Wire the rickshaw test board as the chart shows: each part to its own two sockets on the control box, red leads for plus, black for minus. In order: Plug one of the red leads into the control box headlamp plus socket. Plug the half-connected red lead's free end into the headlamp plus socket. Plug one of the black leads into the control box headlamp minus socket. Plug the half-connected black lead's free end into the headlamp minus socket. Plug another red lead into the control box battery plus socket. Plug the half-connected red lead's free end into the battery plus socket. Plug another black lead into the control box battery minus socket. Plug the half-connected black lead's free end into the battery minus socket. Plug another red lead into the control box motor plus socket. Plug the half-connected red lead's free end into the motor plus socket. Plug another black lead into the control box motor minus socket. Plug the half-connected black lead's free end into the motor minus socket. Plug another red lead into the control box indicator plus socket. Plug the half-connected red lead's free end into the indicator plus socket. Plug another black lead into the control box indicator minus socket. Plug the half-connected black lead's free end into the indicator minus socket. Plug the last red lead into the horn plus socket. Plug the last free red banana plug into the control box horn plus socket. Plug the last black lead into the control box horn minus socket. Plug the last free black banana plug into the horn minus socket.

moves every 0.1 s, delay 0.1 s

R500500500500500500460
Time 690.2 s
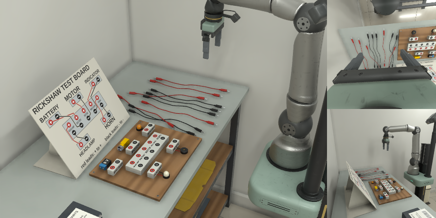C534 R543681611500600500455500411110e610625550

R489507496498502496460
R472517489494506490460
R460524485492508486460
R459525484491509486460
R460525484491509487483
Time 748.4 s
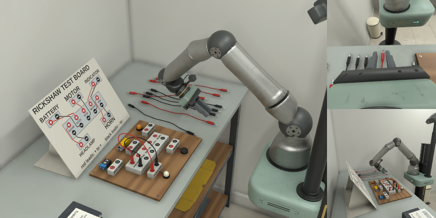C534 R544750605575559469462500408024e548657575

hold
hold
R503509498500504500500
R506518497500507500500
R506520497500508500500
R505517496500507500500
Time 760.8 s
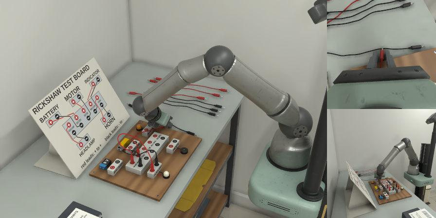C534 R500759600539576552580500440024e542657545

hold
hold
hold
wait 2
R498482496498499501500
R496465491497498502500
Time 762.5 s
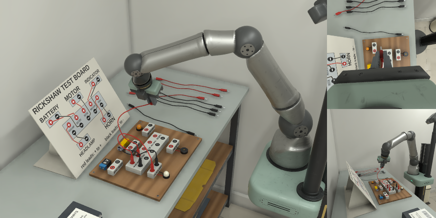C534 R484713570518591538590500457010e561640543

R474489456492494503500e491508489
R474490456492494503500
R474490456492493504500
R474490457492493504500
R474491456491494503500
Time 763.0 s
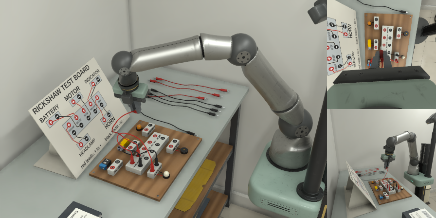C534 R470706545508596525595500468010e555645538

R474493458491493503500
R477500467489491503500
R481509477486490503500
R484516489485490503500
R488520497485489503500
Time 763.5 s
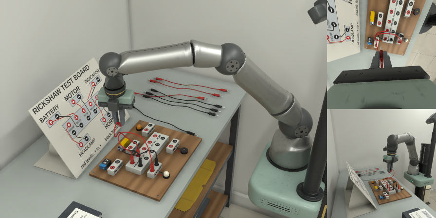C534 R458708529501600504599500485010e547652539

R490522501484489502500
R490522502484489501500
R489523501485489501500
R489523501485490500500
R489524502485490499500
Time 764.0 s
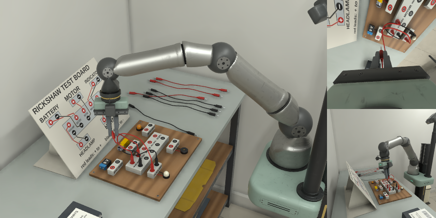C534 R452721529502597475600500506010e541657550

R490526502485489499500
R493528500485489498500
R496531499485490498500
R499531499487491497500
R500527498490492497500
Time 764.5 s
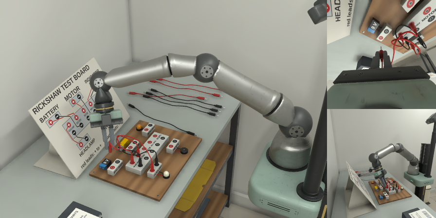C534 R449735529512587452597500524010e533670558

R501523497493494498500
R501518498496497499500
R501509499
hold
hold
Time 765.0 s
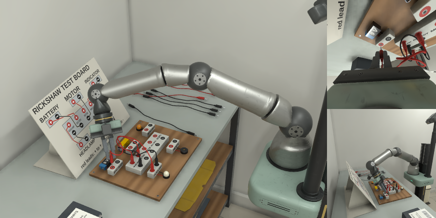C534 R449744528518582445595500531010e528680562

hold
hold
R500503500499500500500
R499506501498500500500
R499507501498500499500
R500506500
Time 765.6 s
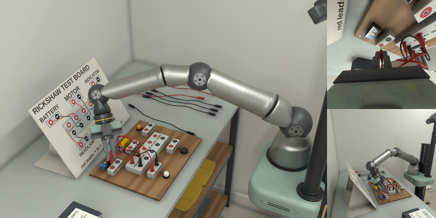C534 R449746529518581444595500531010e527682563

R500505500
R500505500
hold
hold
R500500500
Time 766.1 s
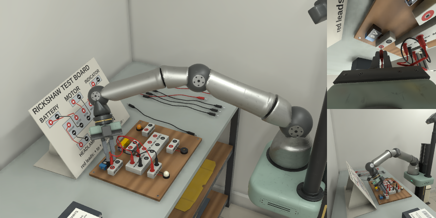C534 R449746529518580443595500531010e527682563

R501497499
R501498499
R500501499
R500505499
R500505499
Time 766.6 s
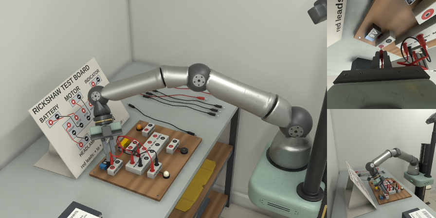C534 R449747528519581444595500531010e527682563

R500503500
hold
hold
R500506500
R500510500
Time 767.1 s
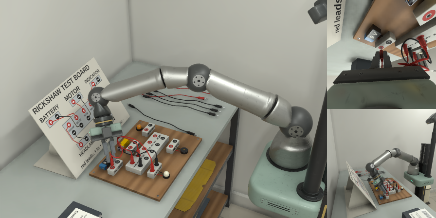C534 R449748528518581444595500531010e527682563

R500513500
R500513500
R500513500
hold
hold
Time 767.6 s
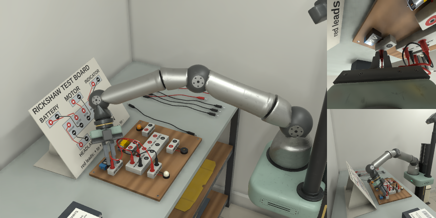C534 R449751528518580443595500531010e527684563

R500503500
R500499500
R500498500
hold
hold
R500498500500500500514
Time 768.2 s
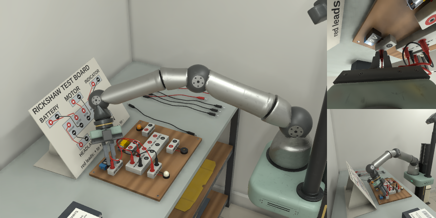C534 R449751528519581444595500531010e527683563

hold
hold
hold
R499494506
R498481517501501501500
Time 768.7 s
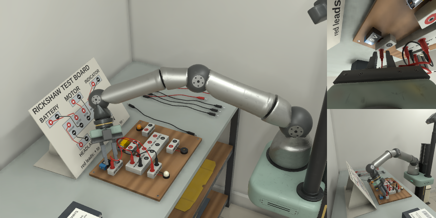C534 R449749529519581444595500531024e527683563

R502477525503505501500
R512483527506511501500e522461507
R520492525508515502500
R524497521509516502500
R525500520510516501500
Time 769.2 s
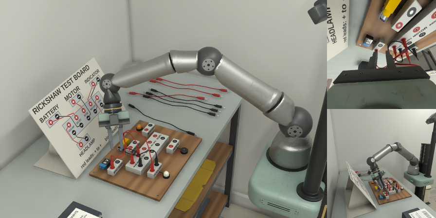C534 R456742542505587451599501511024e539663566

R526501518510515500500
R526501518510515499500
R525501518509516499500
R525500518509516498500
R525500518509516497500
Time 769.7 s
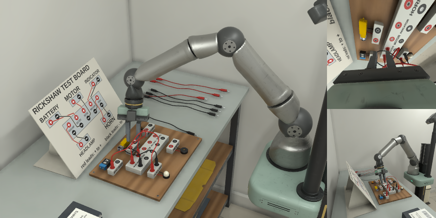C534 R469742552494594466599501483024e552649563

R525501517509515497500
R525501517509515497500
R524501517509516496500
R522501516509516495500
R520501513509515495500
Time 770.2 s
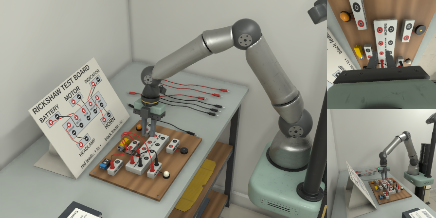C534 R483743562493599487588500452024e564639556

R517501511508515495500
R515501510508516494500
R515502509508516493500
R514502508507516493500
R513502509506516493500
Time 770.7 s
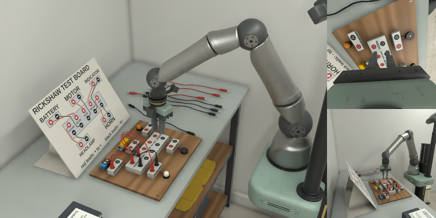C534 R492743568502600502569500428024e566637551

R513502509506516493500
R513502508506515492500
R514501508505516492500
R513501508504516491500
R514501508504516491500e489506495
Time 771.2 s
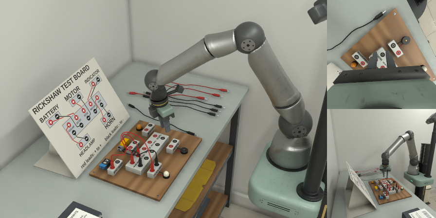C534 R500744572519598509544500410024e563639548

R513503508504516491500e489507495
R513502508503515491500
R513502509502515491500
R513501509501516491500
R513501508501516490500
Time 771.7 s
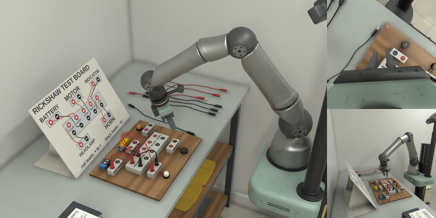C534 R506745577536593507518500402024e558642547

R512502508501516490500
R512502508500515491500
R512502509499515491500
R512502509499516490500
R512502508498516490500
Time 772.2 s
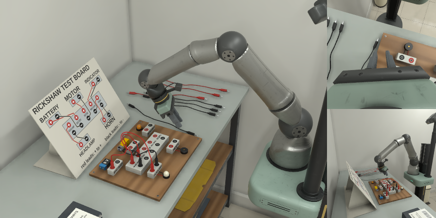C534 R513746582554584492485500401024e550649552

R512502509498516491500
R513502509497516491500
R512502509497516491500
R510506508497514493500
R508511505497510495500
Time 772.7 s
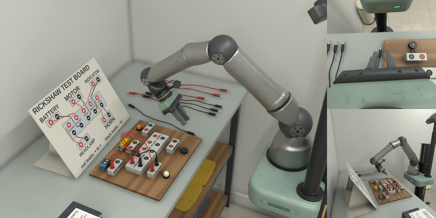C534 R519747586561574472458500409024e546653558

R505511503498506496500
R502506502499503498500
hold
hold
hold
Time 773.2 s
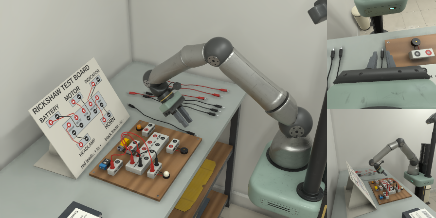C534 R521751588562571465451500413024e543657562

hold
R499502501504501507490
R497504503508502514500
R498504504510502516500e520478488
R497505505510502516500e520479487
R496504503510503516500
